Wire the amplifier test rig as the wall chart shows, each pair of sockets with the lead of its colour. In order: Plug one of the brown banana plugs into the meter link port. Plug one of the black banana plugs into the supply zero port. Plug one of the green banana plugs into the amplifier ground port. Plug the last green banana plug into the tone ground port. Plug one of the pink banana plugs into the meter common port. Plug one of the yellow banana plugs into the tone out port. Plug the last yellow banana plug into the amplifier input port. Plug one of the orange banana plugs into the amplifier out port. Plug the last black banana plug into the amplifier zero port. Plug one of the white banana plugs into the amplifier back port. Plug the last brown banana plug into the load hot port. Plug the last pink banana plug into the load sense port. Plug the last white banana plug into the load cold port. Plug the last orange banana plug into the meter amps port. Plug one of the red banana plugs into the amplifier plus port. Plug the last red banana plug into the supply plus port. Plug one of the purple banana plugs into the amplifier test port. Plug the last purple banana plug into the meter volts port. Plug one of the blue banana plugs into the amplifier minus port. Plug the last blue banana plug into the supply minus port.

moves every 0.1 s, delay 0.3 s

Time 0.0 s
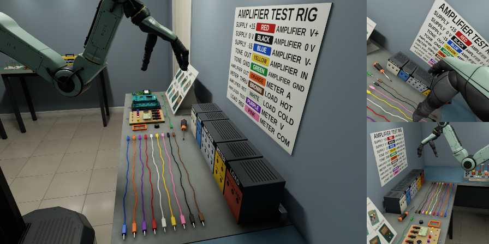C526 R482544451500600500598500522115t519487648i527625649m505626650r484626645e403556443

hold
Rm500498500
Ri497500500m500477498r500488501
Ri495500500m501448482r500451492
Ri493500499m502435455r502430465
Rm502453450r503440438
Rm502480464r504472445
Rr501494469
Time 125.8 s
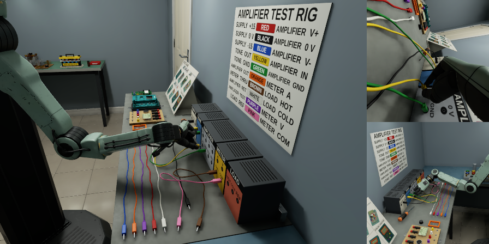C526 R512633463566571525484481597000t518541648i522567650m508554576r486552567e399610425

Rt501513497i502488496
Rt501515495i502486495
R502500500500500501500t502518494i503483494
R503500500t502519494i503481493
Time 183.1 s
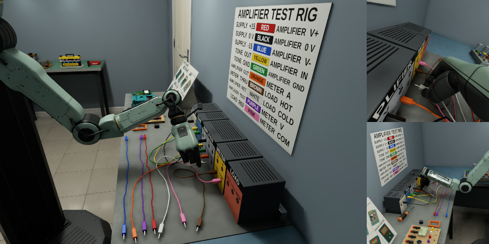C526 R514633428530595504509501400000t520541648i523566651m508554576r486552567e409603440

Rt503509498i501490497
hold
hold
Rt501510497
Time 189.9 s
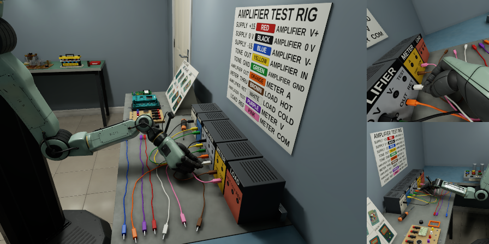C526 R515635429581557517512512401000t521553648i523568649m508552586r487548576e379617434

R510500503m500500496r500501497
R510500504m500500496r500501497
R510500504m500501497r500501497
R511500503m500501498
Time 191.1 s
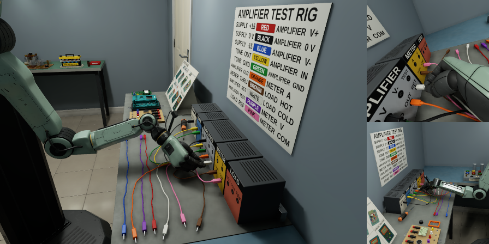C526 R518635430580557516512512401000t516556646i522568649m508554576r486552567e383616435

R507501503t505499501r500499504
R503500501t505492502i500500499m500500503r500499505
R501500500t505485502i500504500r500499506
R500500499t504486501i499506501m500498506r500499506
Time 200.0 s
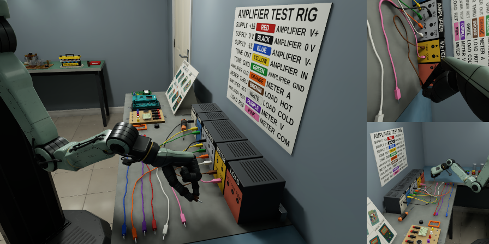C526 R507622376549574454574494567000t517543648i522568650m508554576r486552567e388613413

R503497504499482500500
R504498505499481500500
R505498505499482500500
R506499506499482500500
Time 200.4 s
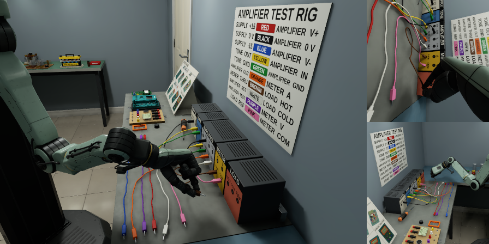C526 R508620379561573468552495586000t517543648i522568650m508554576r486552567e391611408

R506499507499481500500
R507499506499481500500
R509500506499482500500
R511502506499482500500
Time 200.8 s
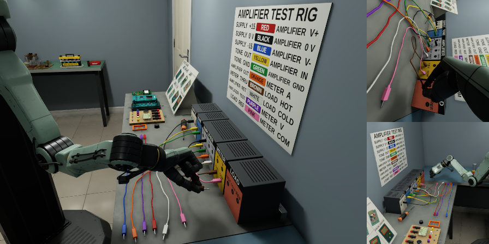C526 R510619382568572484525497597000t517543648i522568650m508554576r486552567e397607402

R513504507499483500500
R515506507499486500500
R517510506500492500500t504516495i503483494
R517511505500497500500t503514496i502485495
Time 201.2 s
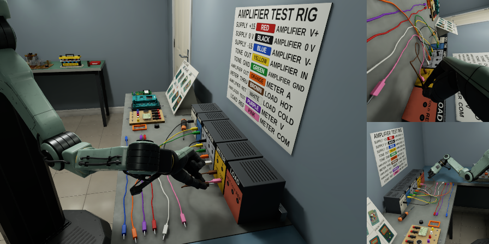C526 R514620386570571501501499600000t517543648i522568650m508554576r486552567e406599397

R510507503t504516495i503483494
R503502500t504518494i503482493
Rt504516495i503485494
Rt503510497i502491496
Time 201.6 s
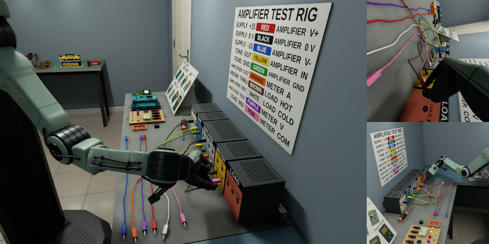C526 R522624389570571510486499599000t517543648i522568650m508554576r486552567e415591394

Rt503508498i501493498
hold
hold
Ri501491497
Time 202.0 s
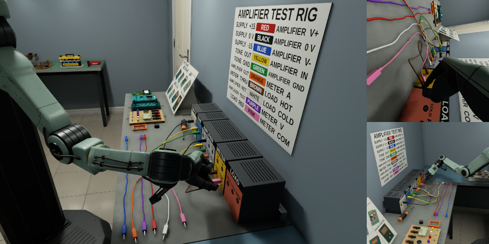C526 R522624389570571510487499599000t517543648i522568650m508554576r486552567e415591394

hold
R505499501
R510499502
R512499502
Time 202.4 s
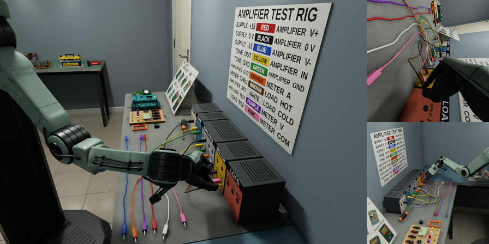C526 R522624389570571510487499599000t518542649i522568650m508554576r486552567e415591394

R510499502
R507498502500501503500
R506496501499501505500
hold
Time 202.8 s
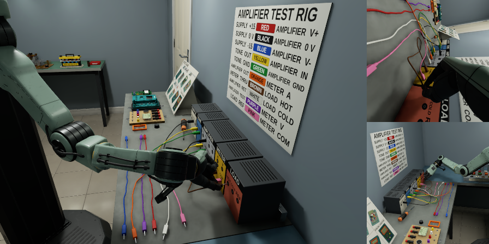C526 R526624389570571510487499599000t518542649i522568650m508554576r486552567e418588394

Rt502510497
R501500500t502512496i502489496
Rt502514496i502487496
Rt502516494i502485494
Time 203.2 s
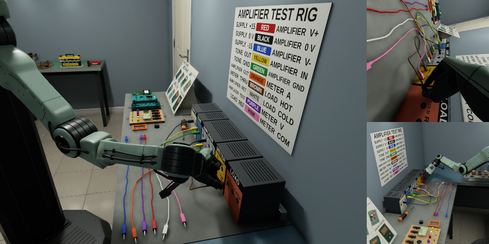C526 R528623390566574509487499599000t518542649i522568650m508554576r486552567e421585393

R503500501500500501500t503518494i503483493
R505500502499500503500t503519494i503482493
R505499501499501503500
R506499501499501503500
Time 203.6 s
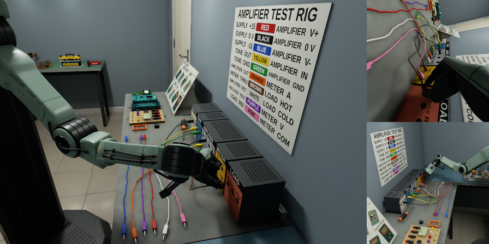C526 R528623390566575509488499599000t517542648i522567650m508554576r486552567e421585394

R505501501
R504501501
R504501502500500500500
R504500503
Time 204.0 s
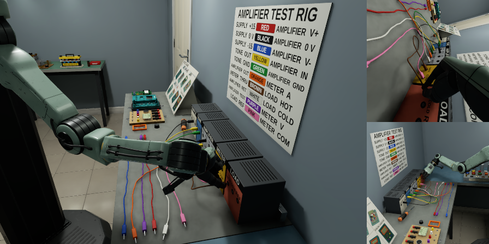C526 R529623390562578507488500599000t517542648i522567650m508554576r486552567e424582394

R505500502
R505501501t502515495i503486495
R504501500500500498500t500506498i501495498
R503501500501500497500t499500500i499500500
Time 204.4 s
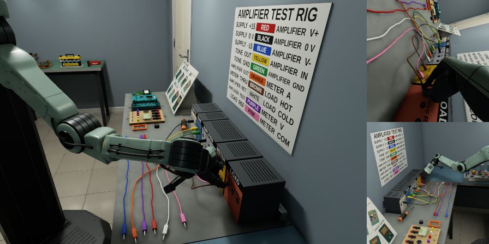C526 R530623390562578507488500599000t518542649i522567650m508554576r486552567e425581394

R502502501501500496500t500499500i499501500
R500502501500499496500
R498501500500499496500t500499500i500501500
R497500499501500496500t500498500i500502500
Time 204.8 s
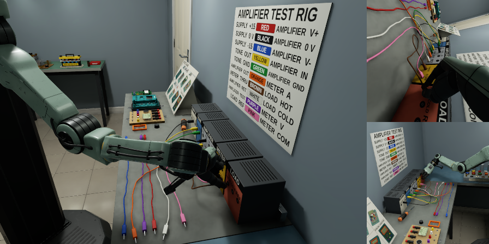C526 R530623390564576508488500599001t518541649i522568650m508554576r486552567e424582393

R493502498501500497500t500497499i500503499
R488503496500500497500t502503500i500499500m499499514r501497512
R486504496500500496500t502506500i500497500
R486504496501500496500t501505500i500497500r500498510
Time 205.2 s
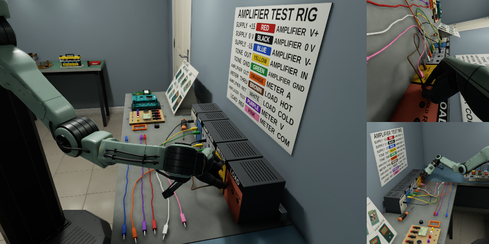C526 R529623390568572509488500599004t518539649i522570650m508554576r486552567e422585394

R491503497501500497500t500505500i499500500
R496501498500500497500t500504500i500502500
R499501500500500498500t500504500
Rt500504500i500501500
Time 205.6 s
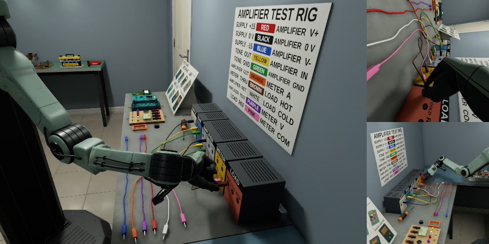C526 R524625389572569509488500599000t519543649i522568650m507553589r487548579e416591394

R500500500t500504500
Rt500504500
Rt500505500
R502500500t500506500
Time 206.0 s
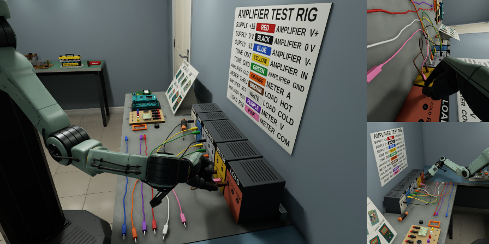C526 R523625389574567509488500599000t520547649i522570650m507553590r486548580e414593395

R505499500t501511496i502490497m500500499r500500499
R508499501t502521491i504478492m501500496r500500497
R510500502t503530485i506468486r500500496
R510501502m500500496
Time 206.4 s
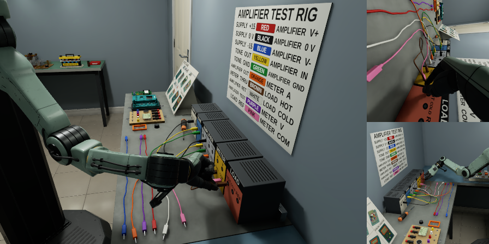C526 R523625388574567509488500599000t520551650i522571650m507553590r486548579e414592394

R510501501i504473487m500500496r500500497
R512500502m500500496r500500497
R513501505m500500496r500500497
R511501504m500500496r500501497
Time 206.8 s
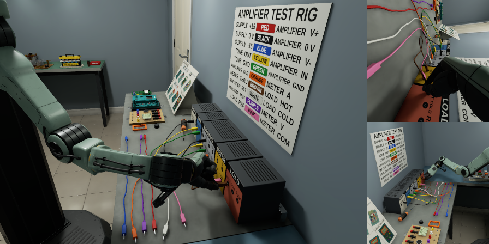C526 R525625388573567510487500599000t522554648i522567649m508553585r486548576e416590394

R511501502m500500496r500501497
Rm500500497r500501497
Rm500501497r500501497
hold
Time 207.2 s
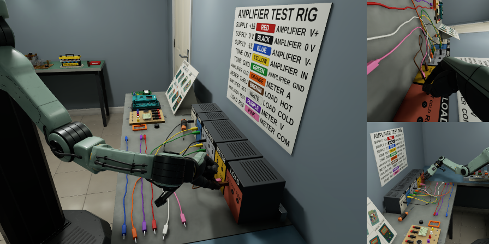C526 R526625388573567510487500599000t523554648i524566649m508553580r486549572e417589394

Rm500501498r500501498
Rr500501499
R506501501t500519490i502480491m500499502r500500501
R501500500t498501497i500495497m500499507r500499506
R500500500t497486501i498506501m500499507r500498510
R500500500t498484501i499509501m500499510r500500508
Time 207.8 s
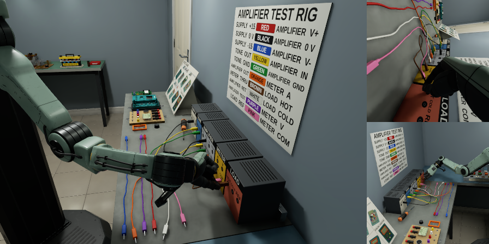C526 R526625388573568510487500599000t523554648i524566649m508554576r486551568e417589394

R500499500t497485502i498510502r500499506
R498498499t499493501i499505501m500500506
R495491498500505501500t500499500i500501500r500499502
R491484498501511501500
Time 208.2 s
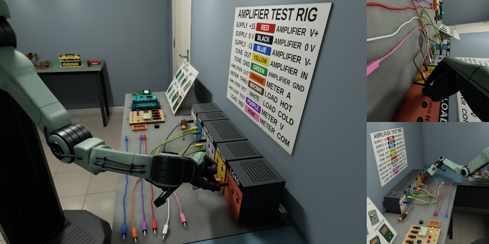C526 R526625388574567509487500599000t520543648i522571650m508553584r486549577e416590394

R488483498502515501500
R488487498502517501500
R488492496503518501500
R489496495503518501500
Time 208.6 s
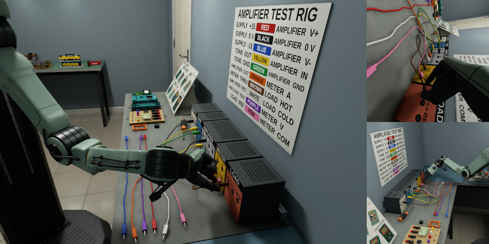C526 R524621387574568504496499600008t520537649i521575650m508553590r486548580e413594395

R489499495502519501500
R488501495502519501500
R488502495502518501500
R489503495502518501500
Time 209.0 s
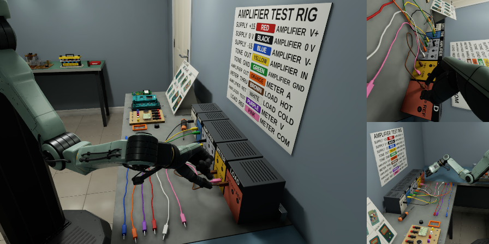C526 R518617385571569487523496597008t520537649i521575650m508553590r486548580e403603401

R489504494502518501500
R489504494502518500500
R489505494502518500500
R489505494502518501500
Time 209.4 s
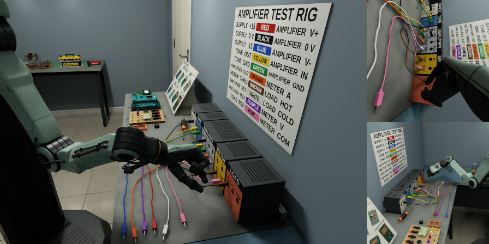C526 R513617382563572470549493587008t520537649i521575650m508553590r486548580e395609407

R489506494502518501500
R490507494502519501500
R490508495502519501500
R490510495502518501500
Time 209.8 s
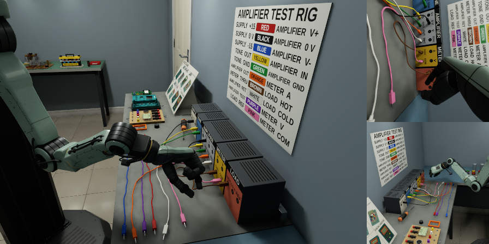C526 R508620378552574456571491569008t520537649i521575650m508553590r486548580e388613412

R492512495503518501500
R494514496503518501500
R496515498502515500500
R498514499501511500500
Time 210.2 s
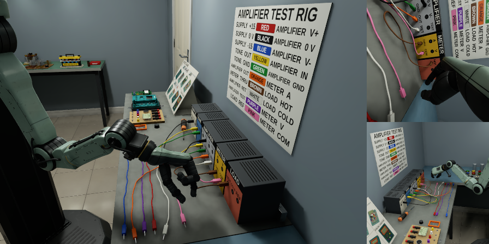C526 R503623376539576447587490549008t520537649i521575650m508553590r486548580e383615417

R499508500500506500500
hold
hold
hold
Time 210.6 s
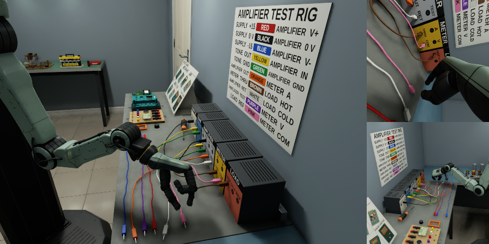C526 R500630374523578443596489525008t520537649i521575650m508553590r486548580e382616420

R500500500
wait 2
R500510499
R500519499500501500500
R500520500
R501516500
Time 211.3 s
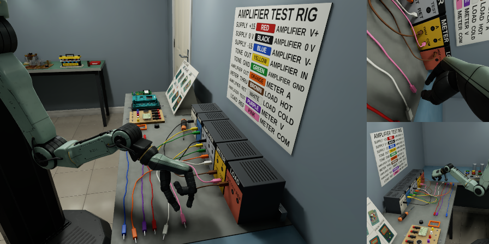C526 R500630374523578442597489523008t520537649i521575650m508553590r486548580e381616420

R500514500500500500500
R499513500
hold
hold
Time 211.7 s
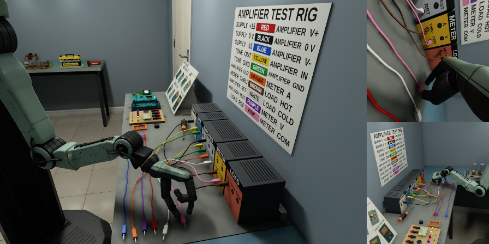C526 R500638373522578442597489522008t520537649i521575650m508553590r486548580e379617420

R500503500
Rt502501500i500499500
Rt502504500i500496500
hold
Rt502504500i500496500
